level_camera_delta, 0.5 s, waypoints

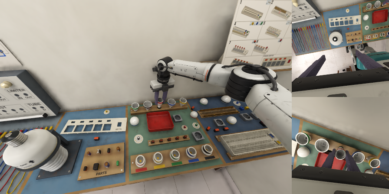R 92 470 458, 0 100 0, 94 0 33, 41. L -368 100 79, 0 100 0, 99 0 10, 128. Base. Head -6 43. Camera 549, 0 68 73, 100 0 0

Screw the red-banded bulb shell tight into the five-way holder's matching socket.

R471440421500500500490 L500500500 B500500500
